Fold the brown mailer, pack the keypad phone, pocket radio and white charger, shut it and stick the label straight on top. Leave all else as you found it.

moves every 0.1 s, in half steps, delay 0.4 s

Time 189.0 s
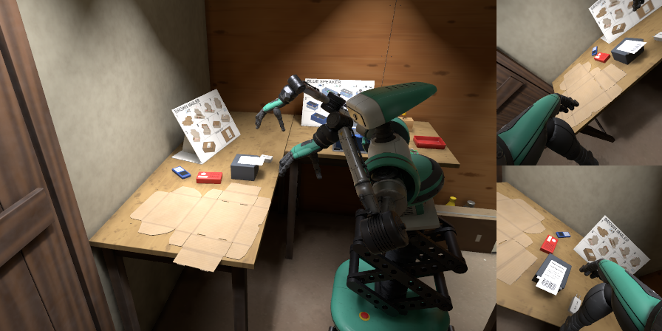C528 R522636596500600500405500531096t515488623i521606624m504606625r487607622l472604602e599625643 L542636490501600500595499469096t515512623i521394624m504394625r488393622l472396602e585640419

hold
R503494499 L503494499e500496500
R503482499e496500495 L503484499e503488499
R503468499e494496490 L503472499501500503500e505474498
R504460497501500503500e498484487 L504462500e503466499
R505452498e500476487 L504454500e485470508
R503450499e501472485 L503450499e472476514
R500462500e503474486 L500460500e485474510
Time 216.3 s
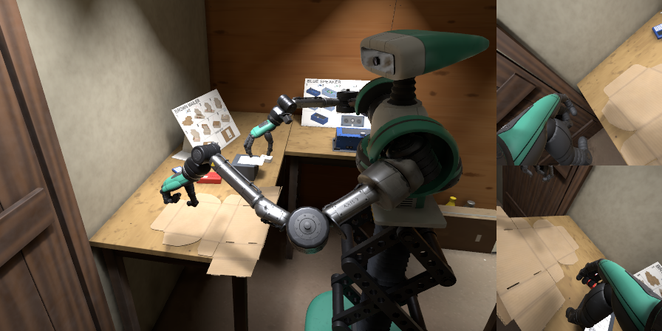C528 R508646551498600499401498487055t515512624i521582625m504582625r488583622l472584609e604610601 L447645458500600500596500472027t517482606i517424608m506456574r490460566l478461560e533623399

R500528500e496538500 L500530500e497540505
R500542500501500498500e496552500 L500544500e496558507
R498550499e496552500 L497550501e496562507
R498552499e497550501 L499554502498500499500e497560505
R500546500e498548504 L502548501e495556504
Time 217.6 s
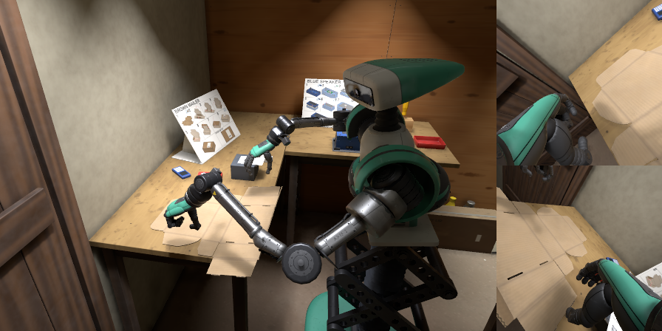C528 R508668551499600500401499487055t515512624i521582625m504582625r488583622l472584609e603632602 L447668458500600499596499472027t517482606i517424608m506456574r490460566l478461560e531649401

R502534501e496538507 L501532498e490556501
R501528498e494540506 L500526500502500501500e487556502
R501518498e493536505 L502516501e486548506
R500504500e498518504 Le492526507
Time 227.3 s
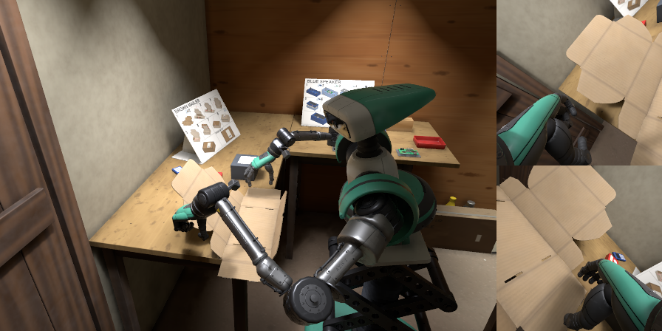C528 R509679550499600500401499489073t515503624i521591625m504591625r488591622l472593608e600651604 L458661444497600502578504438026t516482607i516425607m506456574r490460566l478461560e531654377

R500486500e503488499 L502486501e503490504
R502472501e505478496 L503470499499500502500e505478507
R502458501501500503500e506470492 L503454499e509464509
R503450499e505468491 L503448499e508458511
R503446499e501466489 L500444500e507454513
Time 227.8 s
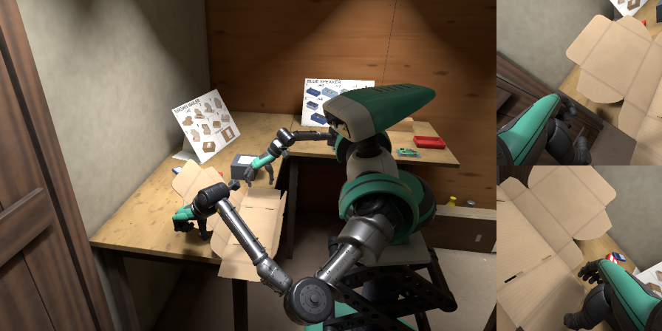C528 R509679550499600500401499489073t515503624i521591625m504591625r488591622l472593608e599651604 L458662444497600502578504438026t516482607i516425607m506456574r490460566l478461560e531654377

R500450500e503464490 L500452500500500500500e508456511
R500456500e503464490 L500458500e510456507
R500460500e505464491 L500460500e510458507
R500460500e503464490 L500458500e509458509
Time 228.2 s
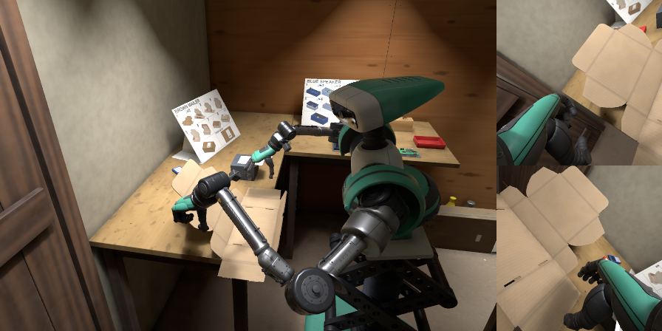C528 R509672550498600500401498489073t515503624i521591625m504591625r488591622l472593608e600645602 L458654444496600502578504438026t516482607i516425607m506456574r490460566l478461560e532647379

R500458500e505462491 L500458500e510456507
R500458500e505462491 L500460500e510456507
R500460500e504462493 L500460500e508456506
R500462500e504464493 L500462500e507460508
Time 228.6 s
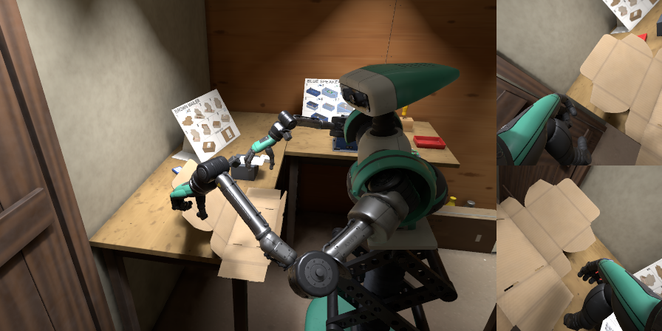C528 R509660550498600500401498489073t515503624i521591625m504591625r488591622l472593608e601638600 L458642444496600502578504438026t516482607i516425607m506456574r490460566l478461560e534638382

R500462500e502466492 L499464502e506462510
R500464500e502468492 L499464502e506462510
R500472500e503470490 L498472499e507466508
R500484500499500497500e505478491 L498486499501500498500e507478508
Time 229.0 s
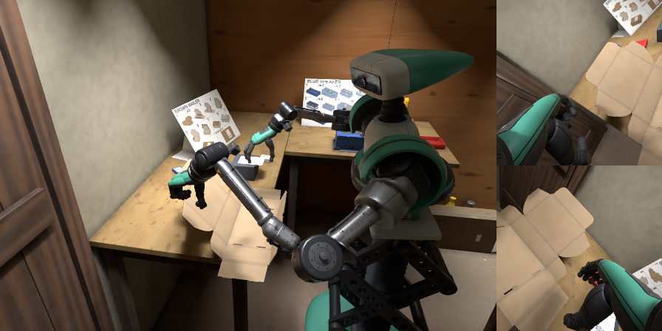C528 R509652550498600500401498489073t515503624i521591625m504591625r488591622l472593608e601629599 L458634444496600502578504438026t516482607i516425607m506456574r490460566l478461560e535628383

Re501492494 Le503492506
R500502500 L500502500
hold
hold
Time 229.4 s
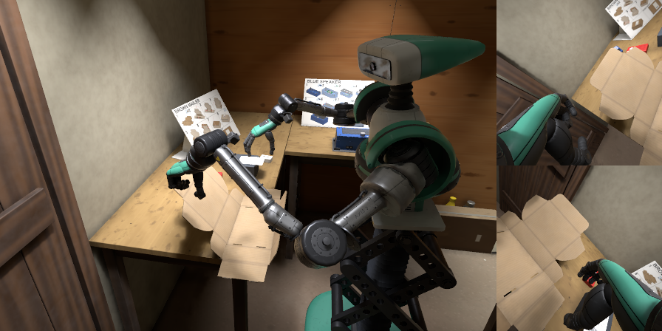C528 R509644550498600500401498489073t515503624i521591625m504591625r488591622l472593608e602623597 L458626444496600502578504438026t516482607i516425607m506456574r490460566l478461560e537620385

hold
Li500499501
Lt501503507i500494509m500500508r500501503
Lt503512514i501484516m499495527r500503518l501503510
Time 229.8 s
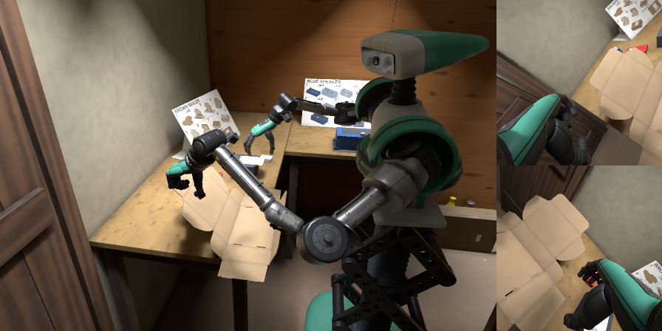C528 R509644550499600500401499489073t515503624i521591625m504591625r488591622l472593608e602622596 L458626444498600503578504438026t516482607i516425607m506456574r490460566l478461560e538619386

Lt500523516i503475515m498469546r497482546l500495533
R500498500 Lt497525510i504480508m498446542r496444552l496466547
Lt498519503i504490502m499449524r496438537l491437534
Lt500509500i502497500r500451512
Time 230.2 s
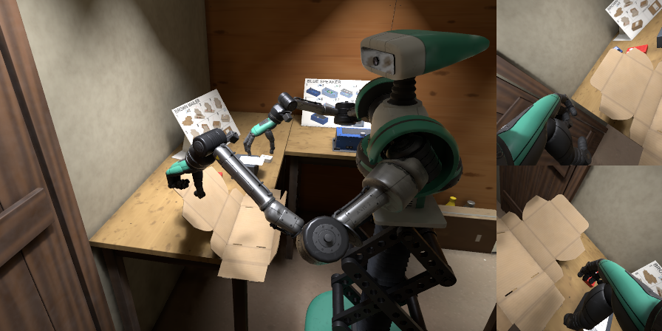C528 R509643550499600500401499489073t515503624i521591625m504591625r488591622l472593608e602622596 L458626444497600503578504438028t516482608i516423610m506457575r490460566l478461560e537619386

Lt500504500i501497500m500483500r501478499l498468496
Lr501490498l501488494
Ll501493496
Li500499500
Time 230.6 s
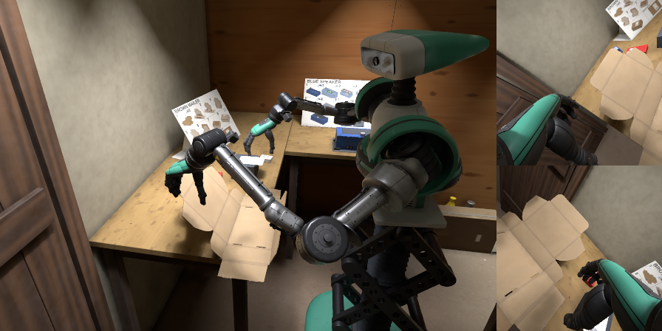C528 R509643550499600500401499489073t515503624i521591625m504591625r488591622l472593608e602622596 L458626444497600503578504438089t515508624i520398625m504411625r486417623l475432609e537619386

hold
hold
R497514480502486501500t500506500i500495500m500496500r500496500l501492501 L520514501500494500500t500492502i500504502m500504500r500505500l500504502
R496530461505470503500i500494500m500495500 L537530504501490498500i500505501m500505500
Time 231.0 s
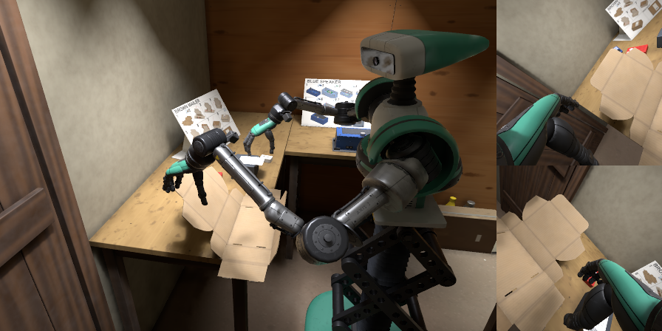C528 R509643550499600500401499489073t515503624i521591625m504591625r488591622l472593608e602622596 L458626444497600503578504438096t515512623i521395624m504394625r487394622l473400605e537619386

R496538452505464503500t500506500m500495500r500496500 L546538504504488497500r500505500
R495536454505464503500t500505500i500495500m500495500r500495500 L547538505505488496500i500504500m500505500r500504500l499499500
R495536454506464501500i500498500m500499500r500495500 L550540504505488496500t500499501i500502501m500501500
R496536457506464501500t501512500i500493500m500497500 L550542504504488497500t500490502i500506501m500503500
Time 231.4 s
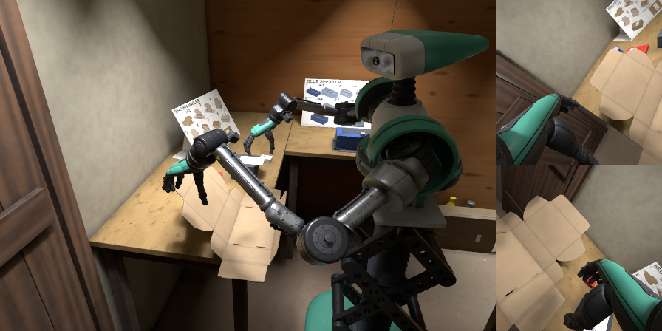C528 R509645549499600500401499485072t515503624i521590625m504590625r488590622l472591608e602622596 L459627445497600503579504439096t515511623i521395625m504394625r487394622l473399604e539620385

R495536454505464503500t500502500i500498500m500499500 L551542507504486497500t500500499i500501500r500501500
R495538454505466503500t501509500i500494500m500496500 L551542507505486496500t500496501i500504500m500503500
R495536454504466502500t500495500i500502500m500499500 L550542504505488496500t500508498i500497499m500501500
R497536455504464502500t500496500 L550542504504488497500t500504499
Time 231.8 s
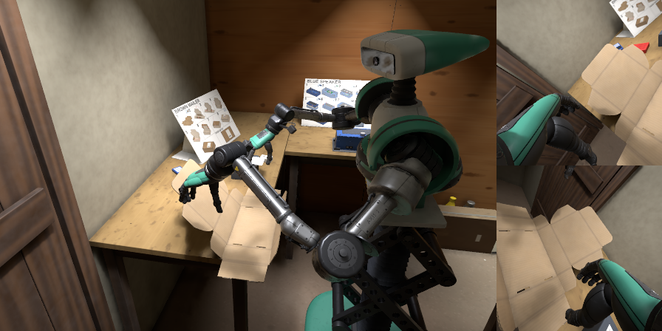C528 R507653539497600505409499459058t515510624i521583625m504584625r488584622l473585609e599627593 L469635446499600505584504447088t515504625i521401626m504400625r487401622l472402606e546625379

R495536454505464503500 L552542505504488497500
R495538454505464503500 L551542507505488496500
R496538457505466503500 L549540506505486496500
R496536457505466503500 L549540506505486496500
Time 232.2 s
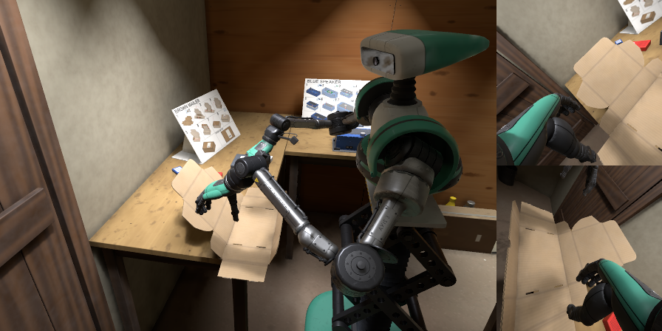C528 R506661529494600508423500437047t516517624i521579625m504581626r488582622l473585609e594631589 L480645447500600508589503455083t515501626i521405626m504403625r487401622l472401605e555628374

R497536455506464501500 L552542505504488497500
R495536454504464500500 L552542505504488497500
R494538456504464502500 L552542505505488496500
R495540459505466503500 L550542504505488496500
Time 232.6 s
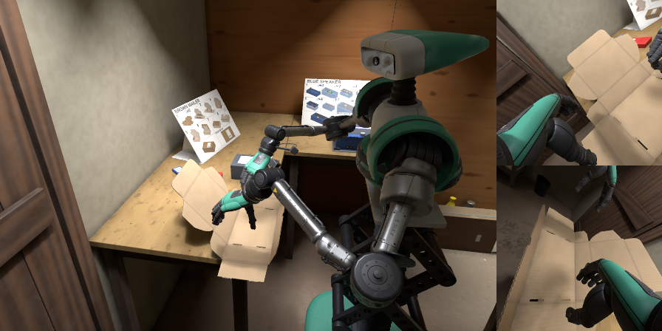C528 R505669520490599510442502418055t515512624i521582625m504582626r488582622l473585609e589634584 L491654448501599511594503465087t515504625i521402625m504403625r487401622l472401605e563630369

R498544470504476502500 L549542506504488497500
R501544482502488501500 L545544506504488497500
R501540494 L532552504502492496500
R501536498500498500500 L515560501
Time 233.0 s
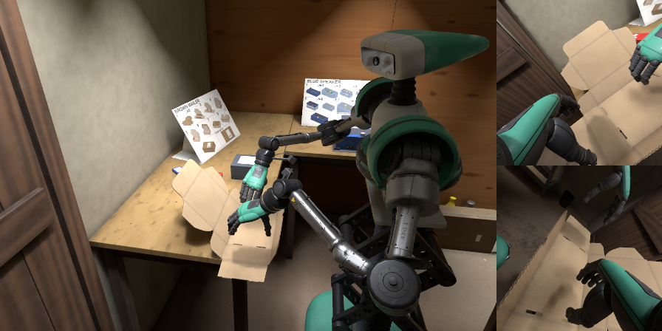C528 R503677510486599510466505406055t515512624i521582625m504582626r488582622l473585609e583637578 L502663449502599514597502474087t515504625i521402625m504403625r487401622l472401605e572632366

R499522502 L504564502
L495562502
Ri501502501 L467540507
L440518515
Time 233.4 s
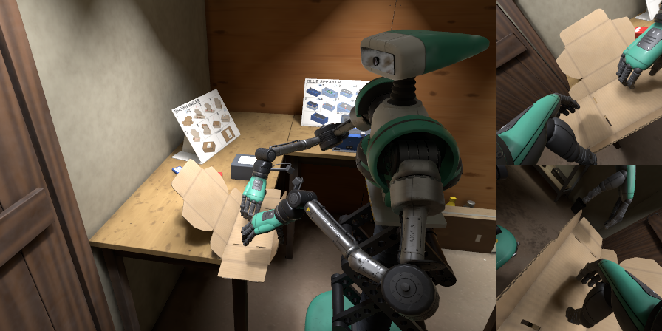C528 R503686506484598511477507403055t515512624i521582625m504582626r488582622l473585609e581639573 L510671450502599517598501482087t515504625i521402625m504403625r487401622l472401605e579634365

Ri501503501 L428502525
L434500535
L455500551t501498500e456530551
Ri501504501 L475500564499498502500e463530555
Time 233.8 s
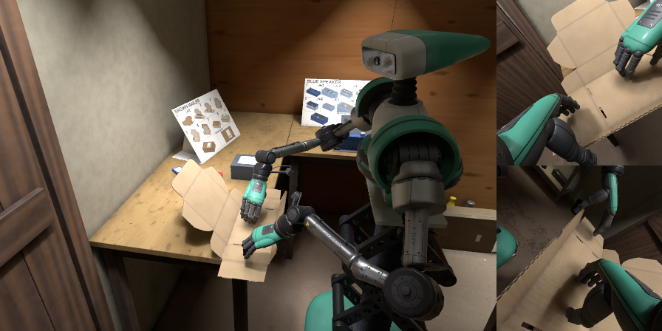C528 R503688505484598510478506403054t515512624i520580625m504582626r488582622l473585609e581640573 L509685451503599517598500482088t515505624i521402625m504403625r487401622l472401605e581638368

L494498570
Ri501505501 L509498568
L513500552
Ri501505500 L509500534
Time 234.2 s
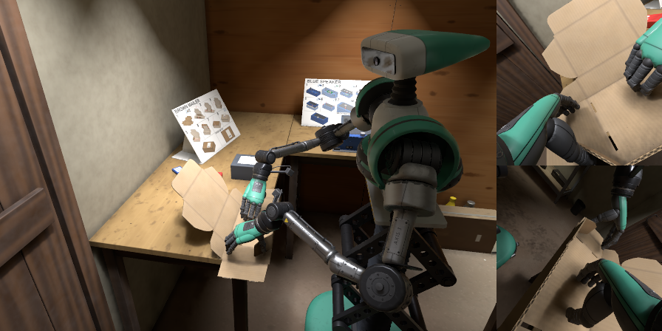C528 R503688505484598509478505403054t515512624i521580625m504582626r488582622l473585609e581640573 L496685458504598517598500482088t514505624i521402625m504403625r487401622l472401605e571645379

Ri501505500 L503500506t503500501
L496500478
Ri500505500 L491502450
R502512501 L487500432t501501500
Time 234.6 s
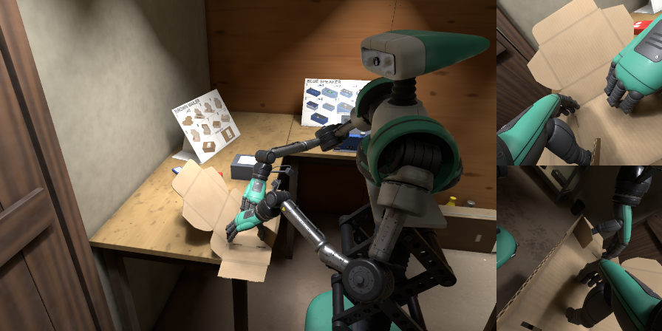C528 R503688505484598509478505403054t515512624i521580626m504582626r488582622l473585609e581640573 L497685472503599516598500482087t514504624i521402625m504403625r487401622l472401605e567651389

Ri500506500 L486500420
L487500411t499501499
L483500405
L475500407
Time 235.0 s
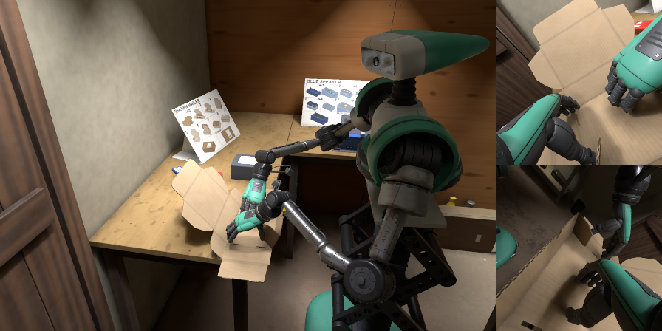C528 R503688505484598509478505403055t515512624i521581625m504582626r488582622l473585609e581640573 L496685468503599516598500483086t516503625i521402625m504403625r487401622l472401605e569649387

L458502439
Ri501507501 L441502475
L435500494
L434500501
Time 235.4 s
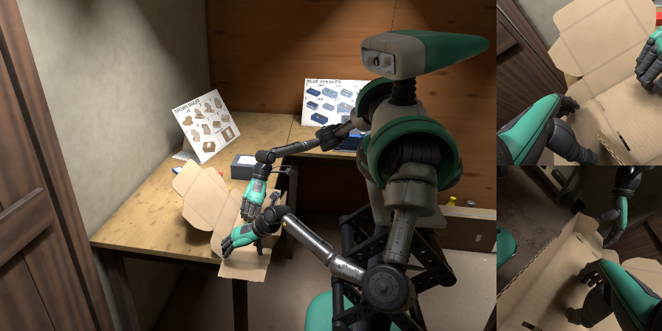C528 R503688505484598509478505403055t515512624i521581625m504582626r488582622l473585609e581640573 L494685452502599517598500483087t516504625i521402625m504403625r487401622l472401605e573641373

L440500518
Ri501507501 L451500540
L476500569e464520551
Ri502508500 L501500582
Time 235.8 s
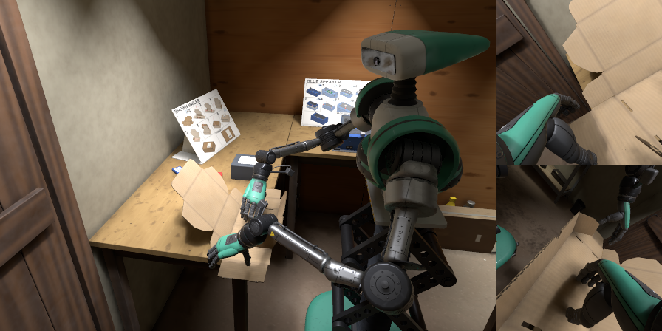C528 R503688505484598509478505403054t515512624i521581625m504582626r488582622l473585609e581640573 L483685441503599517598500483087t515504624i521402625m504403625r487401622l472401605e569638372

L516500554
Ri501509500 L526500514
Ri501508500 L542502489
L555500482
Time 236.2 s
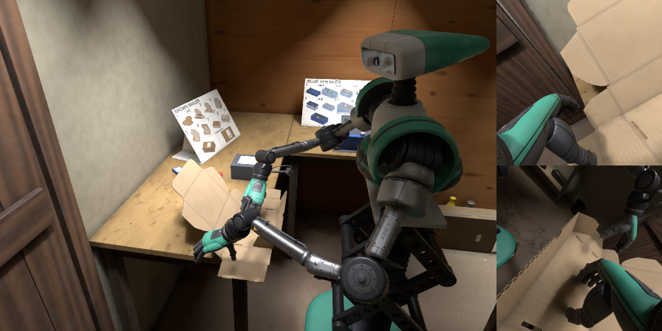C528 R503688505484598509478505403054t515512624i521580626m504582626r488582622l473585609e581640573 L473685450503598517598500483087t515504624i521402625m504403625r487401622l472401605e561642382

L560502485i501503500
L560504489
L560504489i501503501
L557502495i500502501
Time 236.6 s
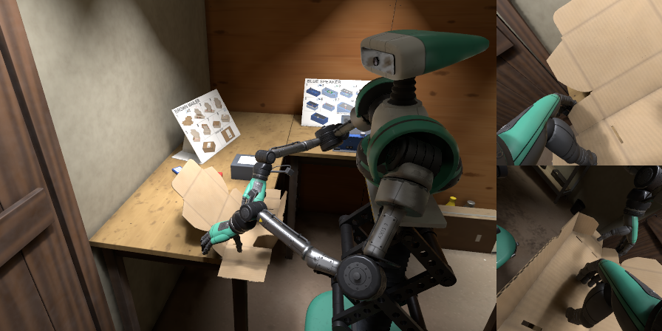C528 R503688505484598509478505403055t515512624i521581625m504582626r488582622l473585609e581640573 L479685456502599517599501483088t515504624i521400625m504403625r487401622l472401605e563644383

Ri501509500 L536500517
L516500543i500502501
L503500563
Ri501509500 L499502570
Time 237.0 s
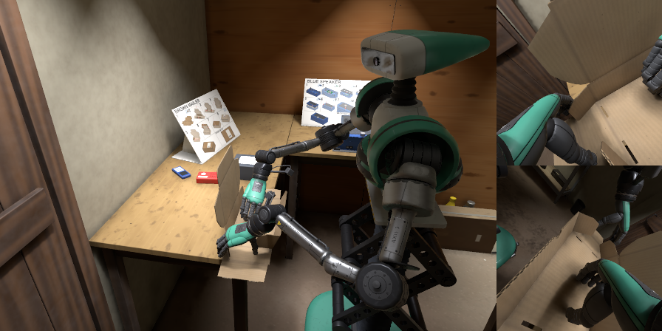C528 R503688505484598509478505403055t515512624i521581625m504582626r488582622l473585609e581640573 L490685453502599517599501483087t515504624i521402625m504403625r487401622l472401605e571642376

L502502569i500501500
L506502565
L508500557e485516540
L508500545i501498499
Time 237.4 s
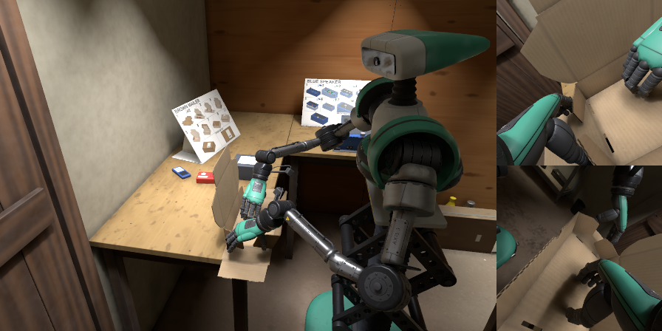C528 R503688505484598509478506403055t515512624i521581625m504582626r488582622l473585609e581640573 L497685460502599517599500483087t515504624i521403626m504403625r487401622l472401605e571646380

L504500530
Lt502500501
Ri500509501 L497500494i501498500
L493500478i501498500
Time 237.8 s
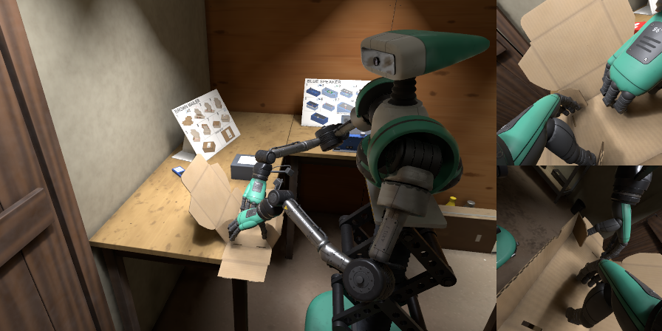C528 R503688505484598509478506403055t515512624i521582625m504582626r488582622l473585609e581640573 L498686474503599516599500483086t514504624i520405626m504403625r487401622l472401605e568651391

L491502461
L490502451
L490502447t500499500i499501500m500501500
L489502444t500495501i499504501m500502500
